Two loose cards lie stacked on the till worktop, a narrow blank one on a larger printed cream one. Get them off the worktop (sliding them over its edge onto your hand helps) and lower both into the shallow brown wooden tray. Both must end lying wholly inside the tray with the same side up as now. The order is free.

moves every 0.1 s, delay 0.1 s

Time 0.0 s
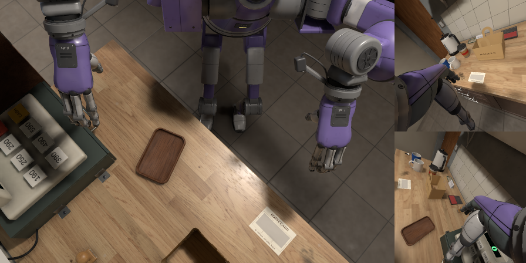C571 R448646321500600500499500400096t515488623i521606624m504606625r487607622e424631409 L564671304500600500501500600096t515512623i521394624m504394625r487393622e632648351

hold
L496503495
L489508486
L481514477501501500500
L475519470502501500500
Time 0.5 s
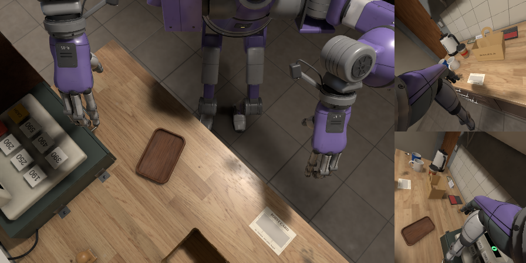C571 R448646321500600500499500400096t515488623i521606624m504606625r487607622e425631409 L559674298500600501501499600096t515512623i521394624m504394625r487393622e627650348

L473523467502501501500
L473524467501502501500
L473527468501502500500e472510483
L474529469502502500500e471511484
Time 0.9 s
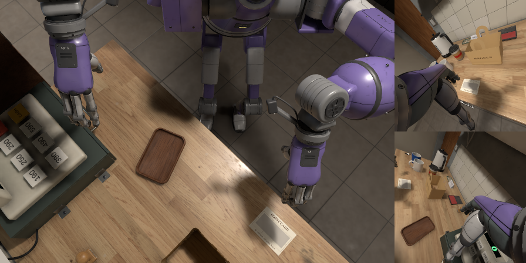C571 R449646321500600500499500400096t515488623i521606624m504606625r487607622e425631409 L549683286499600504503496600096t515512623i521394624m504394625r487393622e618653341

L477531471502502501500e474514486
L479534473502502501500e476517488
L481540476502502501500e478521489
L485542480503502501500e482521491
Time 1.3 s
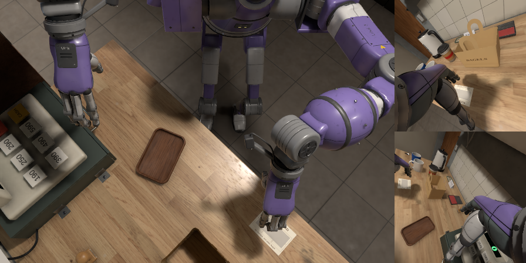C571 R448646321500600500499500400096t515488623i521606624m504606625r487607622e425631409 L539697274499600508506492599096t515512623i521394624m504394625r487393622e606659335

L490541487503502501500
L494537493502502501500
L498529497
L500521499
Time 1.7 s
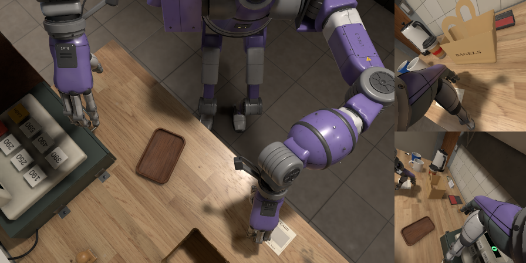C571 R448646321500600500499500400096t515488623i521606624m504606625r487607622e425631409 L535714269498599512509488599096t515512623i521394624m504394625r487393622e600667332

L500514499
L500510500
L500506500
L500502500
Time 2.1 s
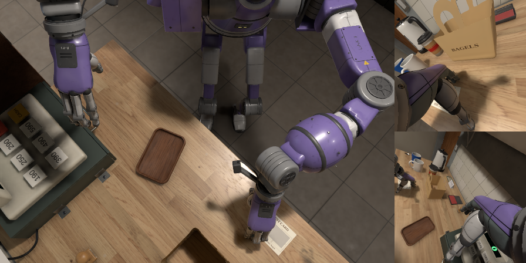C571 R448646321500600500499500400096t515488623i521606624m504606625r487607622e425631409 L535720269498599512509488599096t515512623i521394624m504394625r487393622e600672331

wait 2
L500502500
L500503500
L500503500
hold
Lm500499500
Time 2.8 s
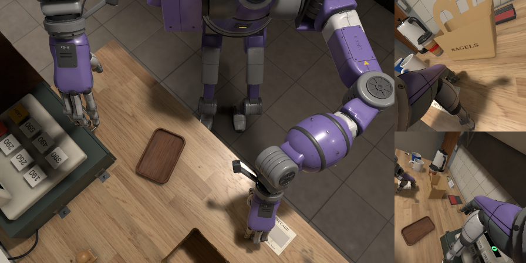C571 R448646322500600500499500400096t515488623i521606624m504606625r487607622e425631409 L535720269498599511509489599096t515512623i521394624m504394625r487393622e600672331

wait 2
L501502503
L503501506
L505501509
L505501511m500501501
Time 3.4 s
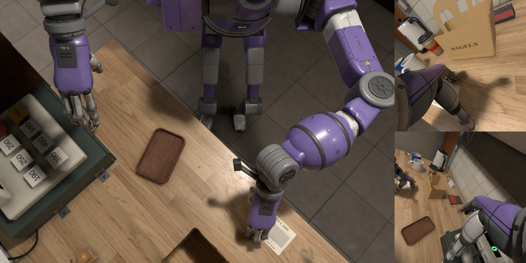C571 R448646321500600500499500400096t515488623i521606624m504606625r487607622e425631409 L536720271498599511509489599096t515512623i521394624m504392625r487393622e602672332

L507501513m500502501
L509501514
L512501515m500504501e518497506
L514501516m500504501e518497506
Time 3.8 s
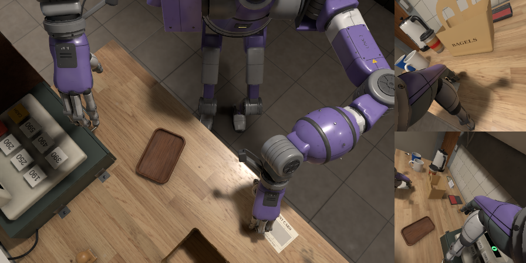C571 R448646321500600500499500400096t515488623i521606624m504606625r487607622e425631409 L539720276498599511510489599096t515512623i521394624m504391625r487393622e607672333

L515501516m500505501e519498507
L516501515m499504501
L518502513
L519502512
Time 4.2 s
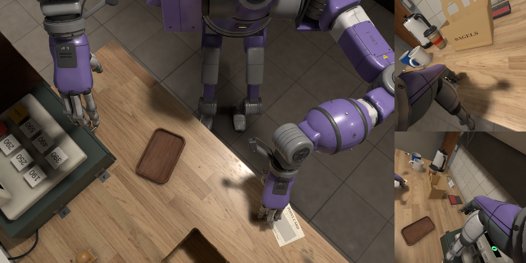C571 R448646321500600500499500400096t515488623i521606624m504606625r487607622e424631409 L545720283498599511510489599096t515512623i521394624m505394625r487393622e615671336

L519502511
L519502509
L517502507
L514502505
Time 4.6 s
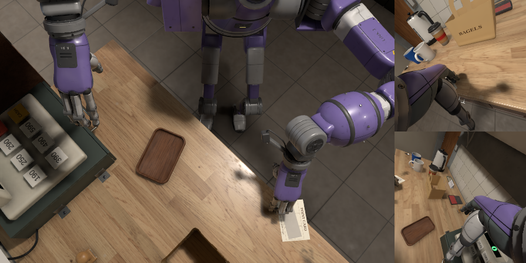C571 R448646321500600500499500400096t515488623i521606624m504606625r487607622e424631409 L553720287498599511510489599096t515512623i521394624m504394625r487393622e623672340

L510502503
L508502502
hold
Lm498502500
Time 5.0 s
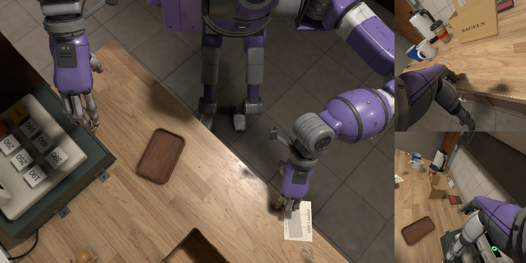C571 R448646321500600500499500400096t515488623i521606624m504606625r487607622e424631409 L557720288498599511510489599096t515512623i521394624m504394626r487393622e627672343

hold
hold
L499498499t500495501i500505501m500506500r500506500
L497494499t500489501i500511501m501511500r500511500
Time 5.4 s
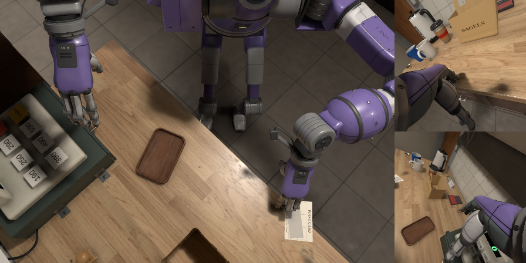C571 R448646321500600500499500400096t515488623i521606624m504606625r487607622e425631409 L557720288498599511510489599096t515512623i521394624m503395625r487393622e628672343

L497491499495501499500t500487501i500512501m501512500r500512500
L498490501489501498500t500487500i500512500m500512500r500512500e504494503
L500494502485502499500t500488500i500511500m500512500r500512500e508496506
L501498502483502501500t500487500i500511500m500512500r500512500
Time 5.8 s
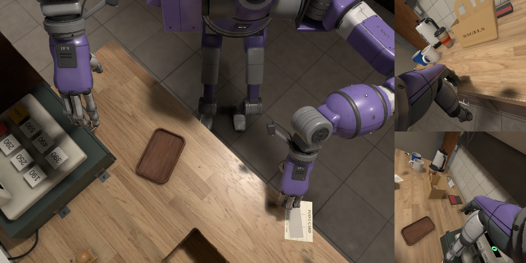C571 R448646321500600500499500400096t515488623i521606624m504606625r487607622e425631409 L556716288500600501511499599072t515497624i521410626m504409625r488408622e628670343

L501501503482502502500t500486500i500511500m500512500r500512500
L500501503482503503500t500488500i500512500m500512500r500512500
L501501502482503503500t500490500i500512500m500511500r500512500
L502502502482503503500t500499500i500502500m500501500r500506500
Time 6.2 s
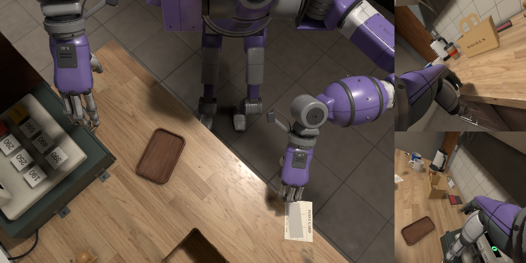C571 R448646321500600500499500400096t515488623i521606624m504606625r487607622e424630409 L556716288496597474514526596043t515482624i521424626m504424625r488423622e633673347

L503503500482503503500t501488498i500507499m500504499r500504500
L505504496482502503500t500499500i500502500m500502500e512517511
L508507493482502503500t500499500m500501500e511517512
L509508491482503504500t500490498i500508499m500504500r500501500e510518513
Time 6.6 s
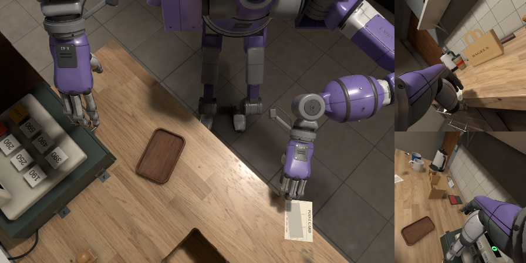C571 R448646321500600500499500400096t515488623i521606624m504606625r487607622e424631409 L558717286491586450516551585030t516475624i521430625m504429625r488429622e639681351

L511510490482503504500t499500500i500501500m500501500e510522515
L511510489482502504500t500494499i500504499m500503500e508523514
L511510488482502504500t500506501i500496500m500499500
L512511488481503504500i500497500
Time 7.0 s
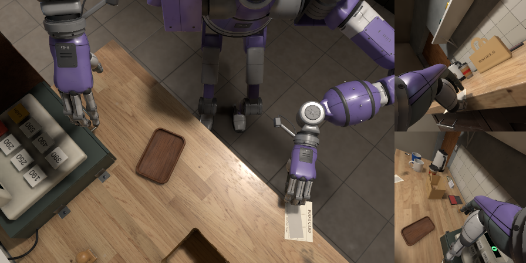C571 R448646321500600500499500400096t515488623i521606624m504606625r487607622e424630409 L562721281484569430515572568024t515472623i521434625m504431625r488430622e643689357

L511509489482502504500
L509507491482501504500
L505505494484500503500
L503504496488500503500
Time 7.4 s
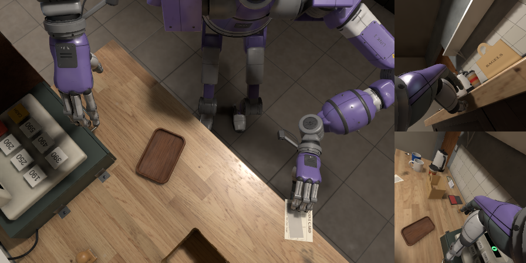C571 R448646321500600500499500400096t515488623i521606624m504606625r487607622e424630409 L566724276479548415512588546031t515476624i521430625m504430625r488430622e643699362

L503501497491500503500e496507498
L502500499494500501500
L500500500497500500500
hold
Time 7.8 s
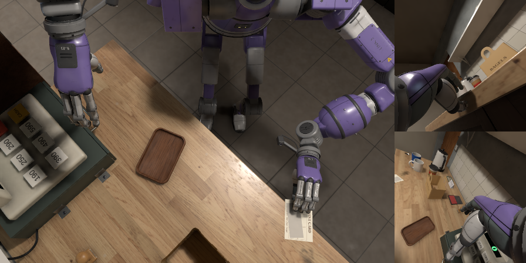C571 R448646321500600500499500400096t515488623i521606624m504606625r487607622e425631409 L567724275477537410509593536031t515476624i521430625m504430625r488430622e642703361

hold
Lt500498500i500501500m500502500r500503500
Lt500496500i500504500m500504500r500505500
Lm500504500r500505500
Lt500496500i500504500m500504500r500505500
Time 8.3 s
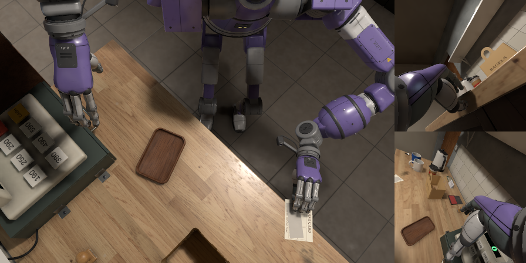C571 R448646321500600500499500400096t515488623i521606624m504606625r487607622e425631409 L567724275477537410509593536026t515474624i521433625m504432625r488433622e642703361

Lt500497500i500504500m500504500r500505500
Lt500497500i500504500m500504500r500505500
Lt500497500i500504500m500504500r500505500
Lt500497500i500504500m500504500r500505500
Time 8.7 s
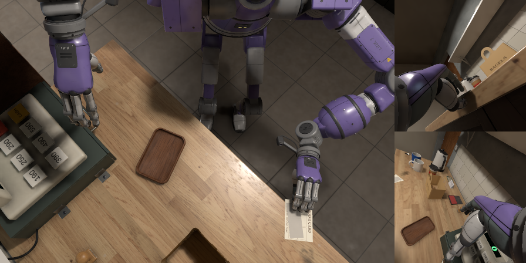C571 R448646321500600500499500400096t515488623i521606624m504606625r487607622e425631409 L567724275477537410509593536018t516470624i521437625m504437625r488439622e642703361

Lt499497500i500504500m500504500r500505500
Lt499497500i500504500m500504500r500505500
Lt500497500i500504500m500505500r500505500
Lt500496500i500504500m500505500r500505500
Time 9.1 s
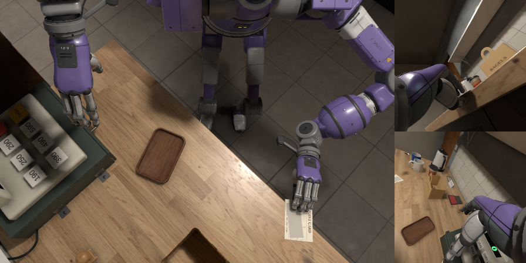C571 R448646321500600500499500400096t515488623i521606624m504606625r487607622e425631409 L567724275477537410509593536010t515466624i521442625m504442625r488445622e642703361

Lt500496500i500504500m500505500
Lt500496500i500505500m500505500
Lt500496500i500505500m500504500
Lt500499500i500501500m500500499r500502500
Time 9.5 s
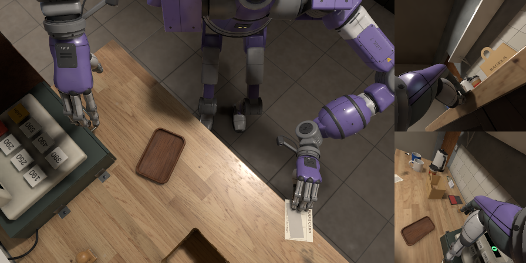C571 R448646321500600500499500400096t515488623i521606624m504606625r487607622e425631409 L567724275477537410509593536001t515463624i521447626m504447626r488449622e642703361

Lt501494498i500502499m500501499r500503500
Lt501488496i499505497m500502498
Lt501486495i499506497m500504499r500503499
L500498500r501503498
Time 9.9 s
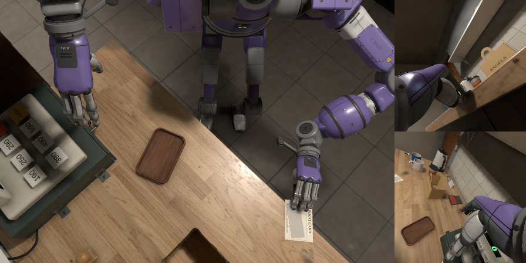C571 R448646321500600500499500400096t515488623i521606624m504606625r487607622e425631409 L567724275478537410509593535000t515461624i520448625m504448625r487450622e642703361

L500494500i500507497m501504498r501504498
L499489499
L498483498r500502499
L497478497m500503499
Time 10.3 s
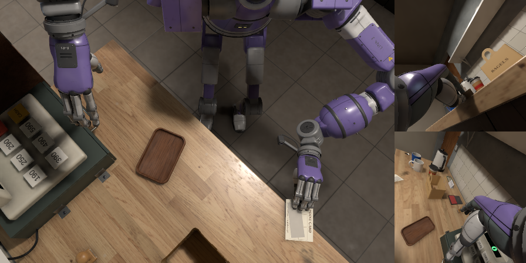C571 R448646321500600500499500400096t515488623i521606624m504606625r487607622e425631409 L567721275478537410509593536000t515461624i521448625m505449624r488452621e642702361

L496476495
L494479494e498490493
L493484494e496492492
L496490495
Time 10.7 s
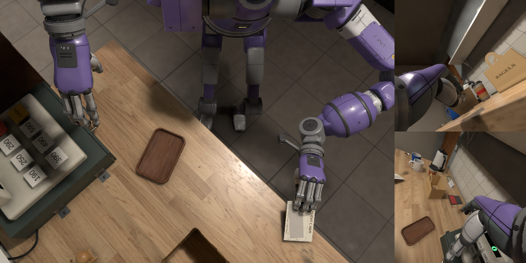C571 R448646321500600500499500400096t515488623i521606624m504606625r487607622e425631409 L564711273478537410509593536000t515460624i521448625m504449625r487452621e642698360

hold
L500499500
hold
hold
L495495499500501500500
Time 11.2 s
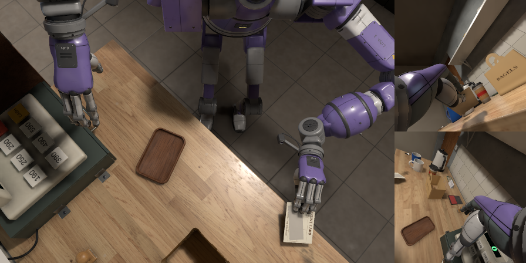C571 R448646321500600500499500400096t515488623i521606624m504606625r487607622e425631409 L564710272477537410509593536000t515460624i521448625m504449625r487452621e642697359

L490489500501503500500
L482485505503504499500
L475485512504505498500
L467486519503505498500e492492488
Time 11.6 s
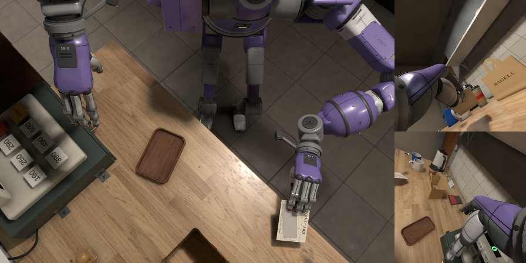C571 R448646321500600500499500400096t515488623i521606624m504606625r487607622e424631409 L558705274474540412512592538000t515460624i521448625m504449625r487452621e641696357

L463488525503505499500e487494485
L460489529503504499500e483497483
L460491530503504498500e480500483
L459494531503504498500e476503481
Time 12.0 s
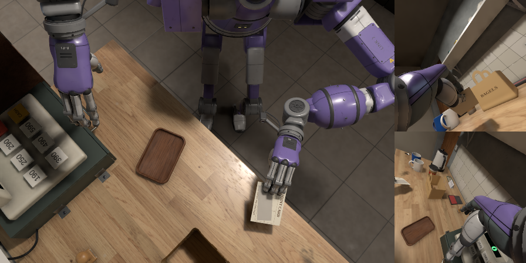C571 R448646321500600500499500400096t515488623i521606624m504606625r487607622e425631409 L541700285469544416516590541000t515460624i521448625m504449625r487452621e636693351

L461495530502504499500e473504481
L461496530502504499500e469505481
L460496531502504499500e464505481
L459498530503504499500e460506482
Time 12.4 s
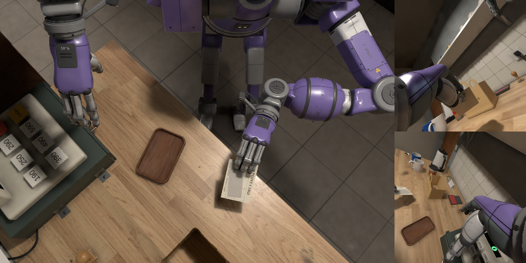C571 R448646321500600500499500400096t515488623i521606624m504606625r487607622e425631409 L524698298465548419521588543000t515460624i521448625m504449625r487452621e624695343

L458498529503504499500e456506483
L458499528502504499500e454506486
L457500527502504499500e452506489
L456501525503504498500e451505492
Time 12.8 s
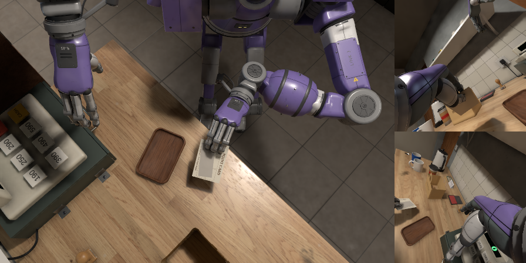C571 R448646321500600500499500400096t515488623i521606624m504606625r487607622e425631409 L506698311461551423524586545000t515460624i521448625m504449625r487452621e606698336

L455502522503504498500e452504495
L453503516504505499500e454503498
L454504509504505499500e461501500
L460505499504506498500e471499501
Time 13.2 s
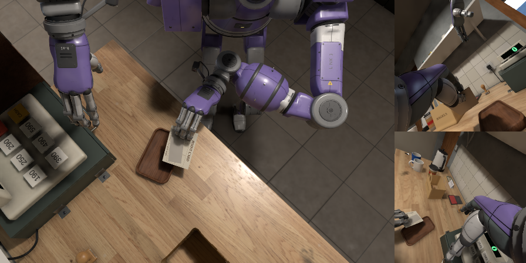C571 R448646321500600500499500400096t515488623i521606624m504606625r487607622e424630409 L486699319458556428529583548000t515460624i521448625m504449625r487452621e585699334

L469506490503505498500e484497500
L482505486502504499500
L490503487501503500500
L496501491
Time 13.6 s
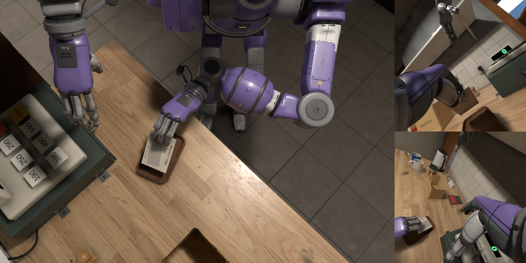C571 R448646321500600500499500400096t515488623i521606624m504606625r487607622e425631409 L474701316455560434534580549000t515460624i521448625m504449625r487452621e576699334

hold
hold
hold
L499506498t500488495i499506498m500502499r501502499
L498512496
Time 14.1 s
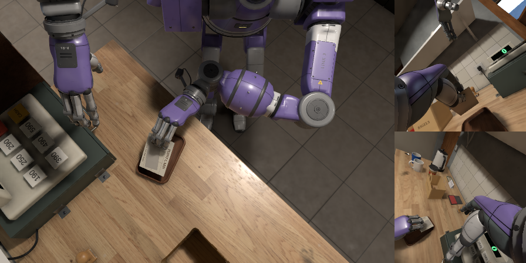C571 R448646321500600500499500400096t515488623i521606624m504606625r487607622e424631409 L473701314454560434535580549000t515460624i521448625m504449625r487452621e576698334

L498515496500501499500
L499514497e502503501
L499511499
L499507499t500489496i500508497r500501500
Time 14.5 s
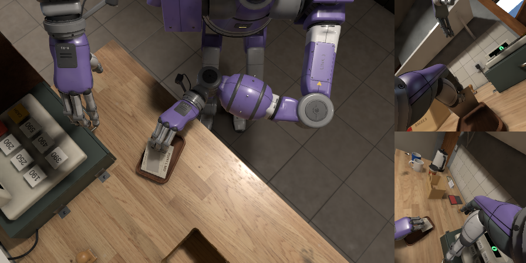C571 R448646321500600500499500400096t515488623i521606624m504606625r487607622e424630409 L473707313454560434536580548000t515459623i521447625m504449625r488452621e577701335

L500504500
hold
hold
hold
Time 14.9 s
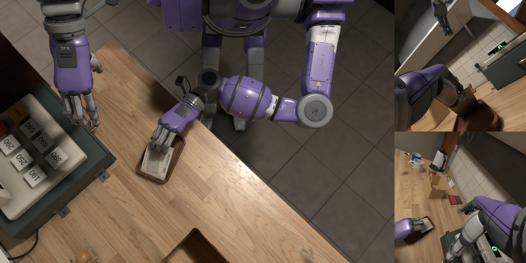C571 R448646321500600500499500400096t515488623i521606624m504606625r487607622e424631409 L473709313454560434536580548000t515460623i521448625m504449625r488452622e577702335

L499501499503500499500t500494498i499504499m500501500
L498501499506500498500t500499500i499500500m500501500r500501500
L498502499508500497500t500501500i500499500m500499500r500499500
L498502498509500496500t500501500i501498500m500498500r500498500
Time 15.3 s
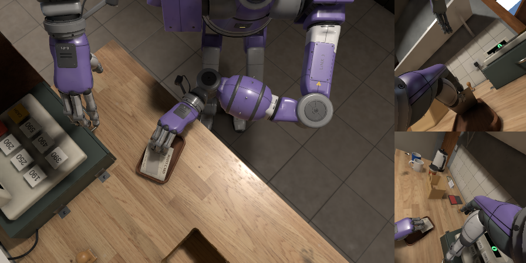C571 R448646321500600500499500400096t515488623i521606624m504606625r487607622e424631409 L472709313455563437537577552000t515461624i521447625m504449625r488452622e576701335

L498502497510500495500t500502500i501498500m500497500r500496500
L498503497510500495500t500502500i500497500m500497500r500496500e497491497
L498503498509500496500t500509500i500490500m500489500r500487500
L497502498509500496500t500515500i500485500m500488500r500482501
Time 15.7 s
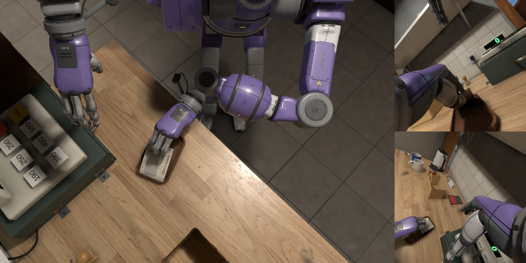C571 R448646321500600500499500400096t515488623i521606624m504606625r487607622e424631409 L472711312460574447542567562002t515463624i521445625m504446625r488449621e575699334

L498502498507500497500t500519500i500483500m500484500r500479500
L499502499505500498500t500520500i500481500m500484500r500481500
L500503501503500499500t500517500i500483500m500482500r500481499
L501504503t500510500m500485500r500487500
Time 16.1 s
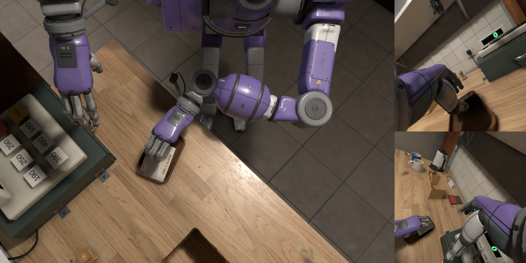C571 R448646321500600500499500400096t515488623i521606624m504606625r487607622e425631409 L471712312464582456545557569045t515485624i521423626m504427625r488424622e573697334

L502505504
L502505504
L502504504
L502502504
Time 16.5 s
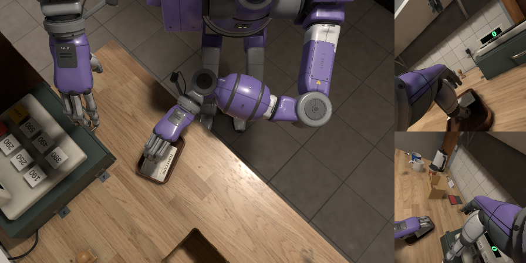C571 R448646321500600500499500400096t515488623i521606624m504606625r487607622e425631409 L471714313463582456545557569062t515492624i521415625m504415625r488414622e574698334

L502501505e501497499
L502500506e501497499
L503497506
L504495507
